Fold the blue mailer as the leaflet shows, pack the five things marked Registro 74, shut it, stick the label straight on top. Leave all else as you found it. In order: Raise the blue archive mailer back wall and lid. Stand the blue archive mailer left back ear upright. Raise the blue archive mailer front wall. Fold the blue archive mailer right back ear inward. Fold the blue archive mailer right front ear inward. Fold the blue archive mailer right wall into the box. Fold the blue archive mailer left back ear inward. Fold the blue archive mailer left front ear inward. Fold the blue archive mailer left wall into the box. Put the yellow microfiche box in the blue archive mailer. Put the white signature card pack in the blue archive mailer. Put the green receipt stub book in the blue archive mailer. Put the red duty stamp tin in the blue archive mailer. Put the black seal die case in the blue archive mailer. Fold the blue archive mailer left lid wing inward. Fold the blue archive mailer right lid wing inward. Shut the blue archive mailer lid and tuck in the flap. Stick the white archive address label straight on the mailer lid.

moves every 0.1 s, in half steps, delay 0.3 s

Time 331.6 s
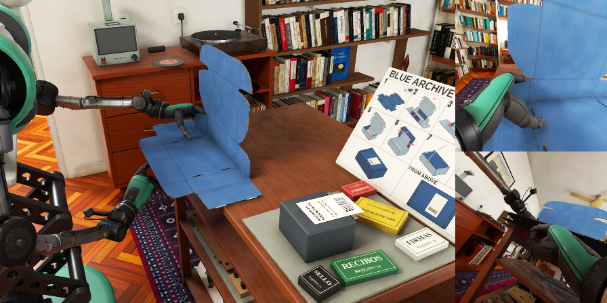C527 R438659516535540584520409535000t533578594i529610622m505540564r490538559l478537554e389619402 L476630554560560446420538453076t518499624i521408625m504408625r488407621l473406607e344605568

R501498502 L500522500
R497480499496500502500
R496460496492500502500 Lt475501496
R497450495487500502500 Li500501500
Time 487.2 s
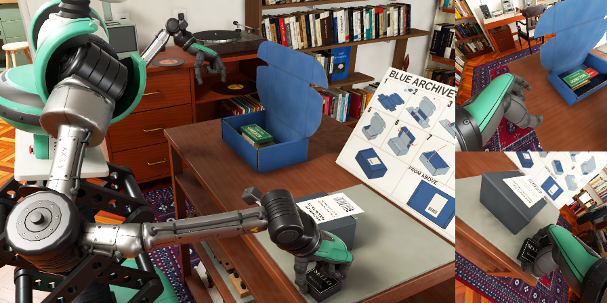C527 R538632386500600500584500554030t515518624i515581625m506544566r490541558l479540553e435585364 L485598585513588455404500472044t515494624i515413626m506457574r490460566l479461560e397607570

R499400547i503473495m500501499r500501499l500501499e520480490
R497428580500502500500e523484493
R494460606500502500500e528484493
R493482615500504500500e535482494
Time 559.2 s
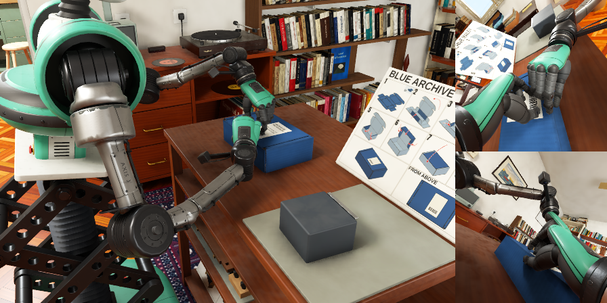C527 R508618518507553585504415553006t516532625i516562626m507543574r490540566l478539559e457612397 L519615519501600500433501574017t515476624i515430625m506457574r491460566l479461559e432597566

R530434434490510503500t501491500i500509500e534434420 L500494500t500505500
R545444429487514502500 L496476511499498498500t499500500i499499500
R554448429486516503500 L490448529497494499500t499498500i499501500
R554450429486516503500 L479438553495486498500i499502500
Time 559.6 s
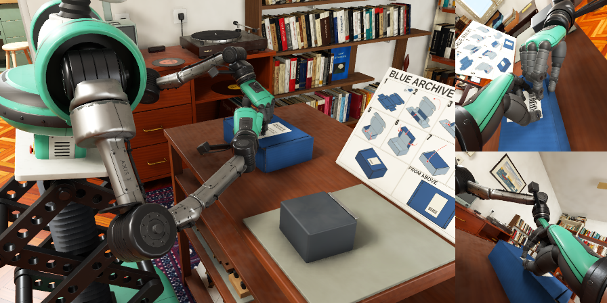C527 R510608510509555583506417555022t514521624i515572625m507543574r490540566l478539559e460607390 L519615519501600500433501574028t516484624i516424625m506457574r491460566l479461559e432597566

R554450429486514503500 L472450574490476498500
R554450429484514504500e520402445 L469468587488470499500t500499500i500501500
R554448429484514504500e515398450 L469474591488468499500
R544460445488512504500e507420465 L470476588487468497500
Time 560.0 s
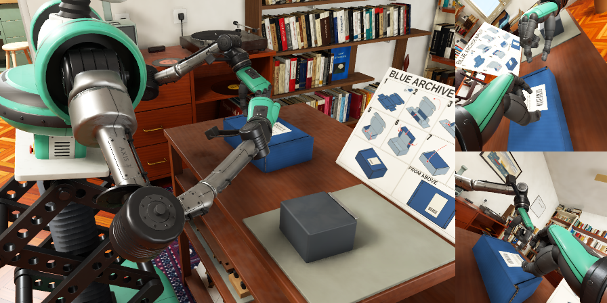C527 R521598495516563576514423562025t515519624i515575626m507543574r490540566l478539559e466591375 L517606526502600497428504569027t515482624i515424625m506457574r491460566l479461559e430595569

R522480471e503460483 L470476588486468498500
L470474588487470497500
L469478589488470499500
L469474591487468497500
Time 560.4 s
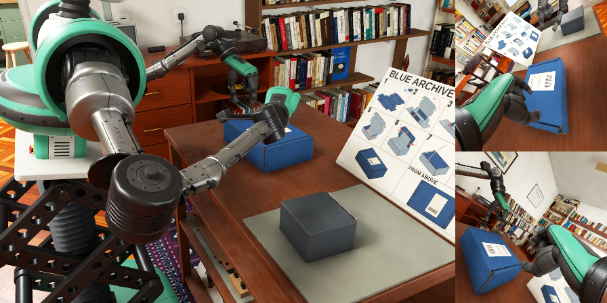C527 R530589483521570568521429567025t515519624i515575626m507543574r490540566l478539559e469573365 L510600544506599489415511551026t515482624i515424625m506457574r491460566l479461559e418596577

L469474589487468497500
L477480570490474498500
L488490535
hold
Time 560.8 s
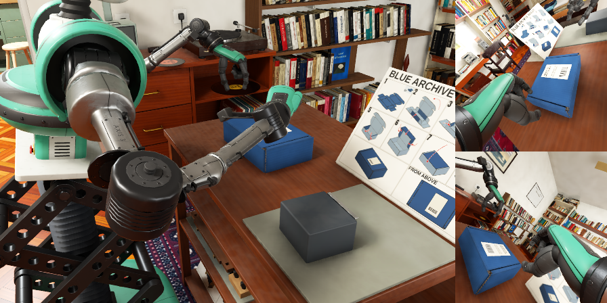C527 R531589482521571568521429567025t515519624i515575626m507543574r490540566l478539559e469571365 L504595562511598481406517530026t515482624i515424625m506457574r491460566l479461559e407595582

L500500500
hold
hold
hold
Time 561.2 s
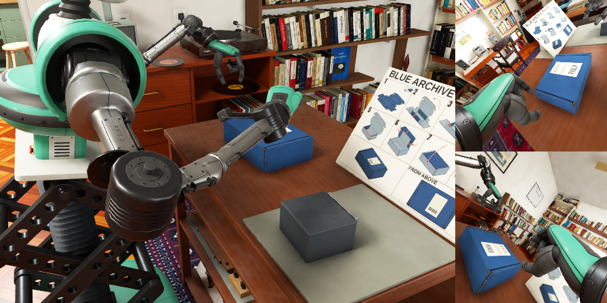C527 R530589482521571568521429567025t515519624i515575626m507543574r490540566l478539559e469571365 L502593569513597479404518521026t515482624i515424625m506457574r491460566l479461559e402594584

hold
hold
hold
R500500500 L500500500
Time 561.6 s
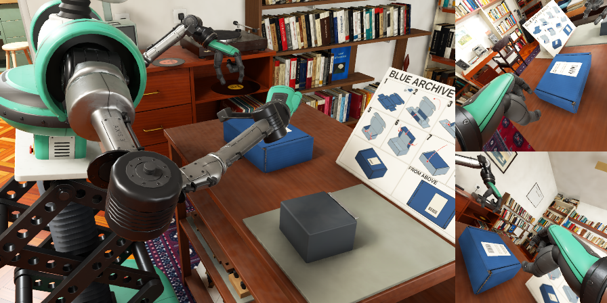C527 R530589482521571568521429567025t515519624i515575626m507543574r490540566l478539559e469571365 L502593569513597479404518521026t515482624i515424625m506457574r491460566l479461559e402594584

hold
hold
hold
hold
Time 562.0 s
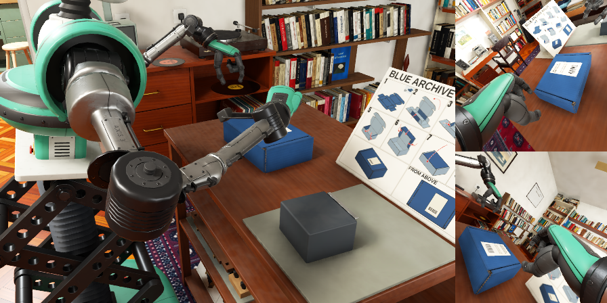C527 R530589482521571568521429567025t515519624i515575626m507543574r490540566l478539559e469571365 L502593569513597479404517521026t515482624i515424625m506457574r491460566l479461559e402594584

done
